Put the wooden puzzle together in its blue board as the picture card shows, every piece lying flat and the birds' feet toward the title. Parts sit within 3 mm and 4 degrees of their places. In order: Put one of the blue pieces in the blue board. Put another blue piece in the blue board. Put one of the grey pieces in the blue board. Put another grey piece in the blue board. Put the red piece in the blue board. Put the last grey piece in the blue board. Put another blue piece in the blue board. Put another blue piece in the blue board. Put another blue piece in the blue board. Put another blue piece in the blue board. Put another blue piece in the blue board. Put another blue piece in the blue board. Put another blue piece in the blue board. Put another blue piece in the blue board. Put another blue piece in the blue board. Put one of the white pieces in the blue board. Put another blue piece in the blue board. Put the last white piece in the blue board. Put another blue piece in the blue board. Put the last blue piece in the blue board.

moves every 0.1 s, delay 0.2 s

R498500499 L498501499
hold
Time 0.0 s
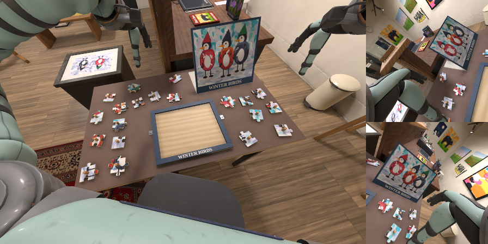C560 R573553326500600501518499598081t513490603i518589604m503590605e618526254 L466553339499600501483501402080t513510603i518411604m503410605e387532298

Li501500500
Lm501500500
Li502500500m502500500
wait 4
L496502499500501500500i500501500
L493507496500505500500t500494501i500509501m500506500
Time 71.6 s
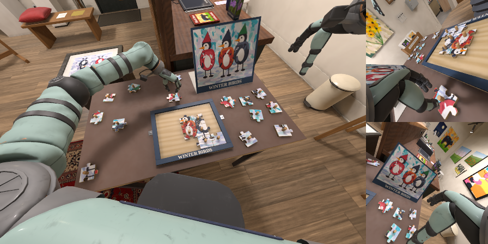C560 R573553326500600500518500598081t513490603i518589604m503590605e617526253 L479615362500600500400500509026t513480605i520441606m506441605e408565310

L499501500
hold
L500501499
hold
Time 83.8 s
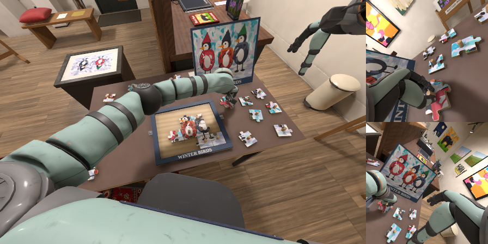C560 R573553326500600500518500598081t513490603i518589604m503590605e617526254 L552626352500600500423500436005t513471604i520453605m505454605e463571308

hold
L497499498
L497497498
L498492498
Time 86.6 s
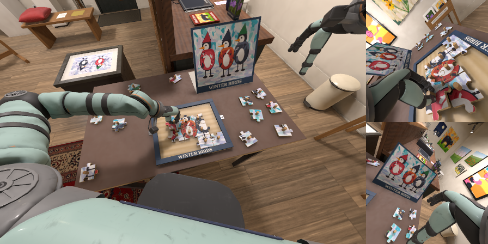C560 R573553326500600500518500598081t513490603i518589604m503590605e617526253 L483620317500600500415500447005t513471604i520454605m505454606e386565296

hold
L498501501
L497502501
hold
hold
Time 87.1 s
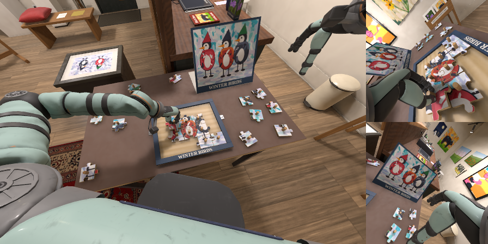C560 R573553326500600500518500598081t513490603i518589604m503590605e618526254 L483620317500600500415500447005t513471604i520454605m505454606e386565296

hold
L498503500502499501500
L499505500504497501500
L499506499
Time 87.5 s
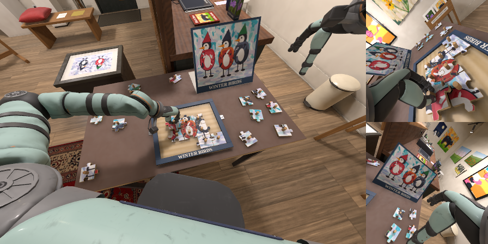C560 R573553326500600500518500598081t513490603i518589604m503590605e618526254 L482620318500600500415500447005t513471604i520454605m505454606e386565296

L498505499
L498505500
L498505500
L499506500
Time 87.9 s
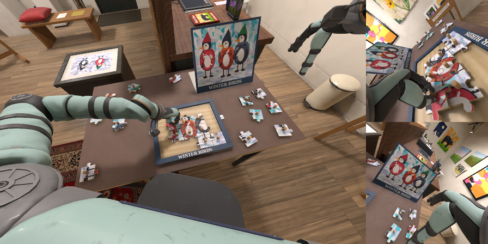C560 R573553326500600500518500598081t513490603i518589604m503590605e618526254 L482622318499600503417501445005t513471604i520454605m505454606e387567296

L499506500
Lm500505497
L498502500
hold
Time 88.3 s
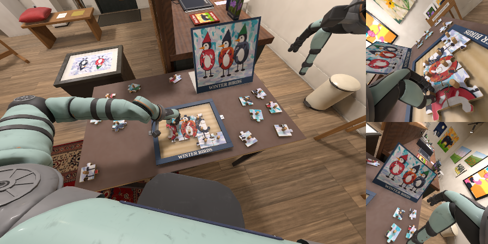C560 R573553326500600500518500598081t513490603i518589604m503590605e618526254 L483624318499600503417501445005t513471604i520454605m505454606e387569296

hold
Lt500495498i499502499m499504498
Lt500498500i500501500m500501500
Lt500501500i500499500m500499500
Lt500501500i500499500m500498500
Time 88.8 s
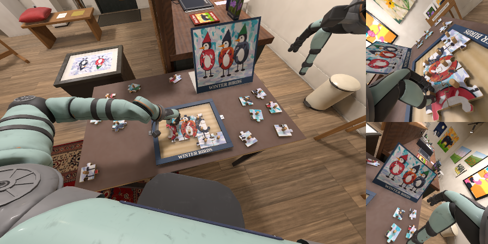C560 R573553326500600500518500598081t513490603i518589604m503590605e618526254 L483624318499600503417501445005t513471604i520454605m506454605e387569296

Lt500502500i500498500m500498500
L498498500t500502500i500497500m500498500
L498490500t500505500i500493500m500493500
L497482500t500508500i500490500m500490500e509487512
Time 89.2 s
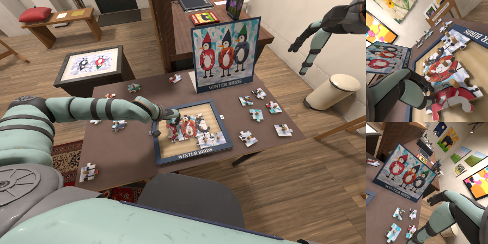C560 R573553326500600500518500598081t513490603i518589604m503590605e618526254 L483624318499600503417501445009t513473605i520452606m506451606e387568296

L490479501500502500500t500505500
L480481502500504500500
L467489504499506500500
L455498506499508500500
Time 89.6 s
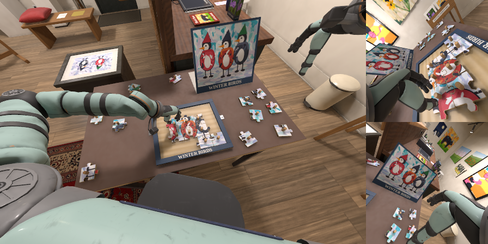C560 R573553326500600500518500598081t513490603i518589604m503590605e617526254 L481617318499600504416501446024t512480605i520443605m506443606e385562296

L447502507499510500500
L443502507499510500500
L442501508499510500500
L442501508499511501500
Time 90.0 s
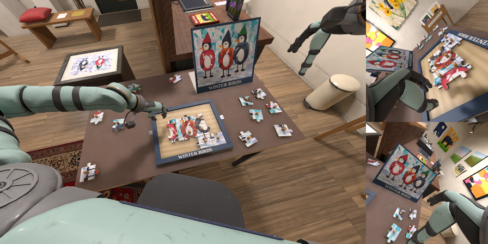C560 R573553326500600500518500598081t513490603i518589604m503590605e618527254 L464614320499600503410501456026t512480605i520441606m506441606e374549285

L442502508499512501500
L442502507498512500500
L443501507498511500500
L443501507499511500500
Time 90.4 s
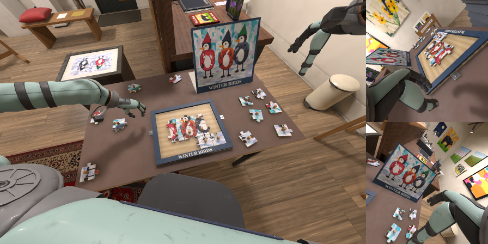C560 R573554326500600500518500598081t513490603i518589604m503590605e618527254 L439614324499600503405500470026t512480605i520441606m506441606e367538273

L444501507500511500500
L445501506500511500500
L448501506499510500500
L453502506499509500500
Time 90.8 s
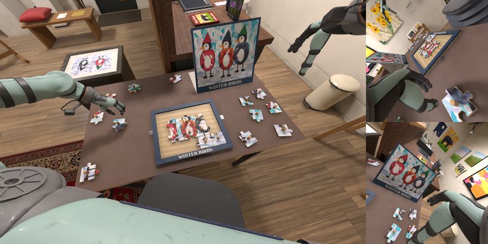C560 R573554326500600500518500598081t513490603i518589604m503590605e618527254 L414614328500600502401500486026t512480605i520441606m506441606e365536268

L455502507499509501500e499515502
Re506504489 L455502507499508501500e498526500
L462503505499506500500e499523501
L473506503499504500500e501514503
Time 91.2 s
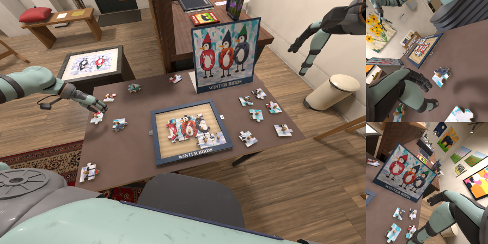C560 R573553326500600500518500598081t513490603i518589604m503590605e618527254 L393613330500600501400500501026t512480605i520441606m506441606e365541268

L484507502500503501500e501506502
hold
hold
hold
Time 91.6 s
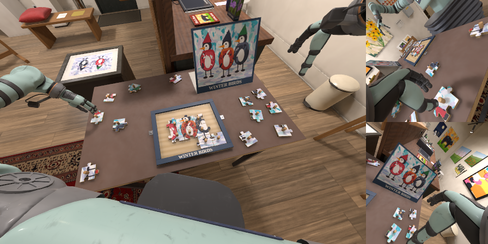C560 R573554326500600500518500598081t513490603i518589604m503590605e618527254 L381615332501600500400501508026t512480605i520441606m506441606e365551270

hold
L497516502e500509500
L497530502e501522501
L498528502e502521499
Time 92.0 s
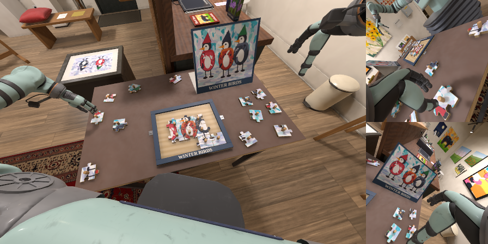C560 R573554326500600500518500598081t513490603i518589604m503590605e618527254 L381616332500600500400500509026t512480605i520441606m506441606e365551270

L498519502e501513498
L498511500
hold
hold
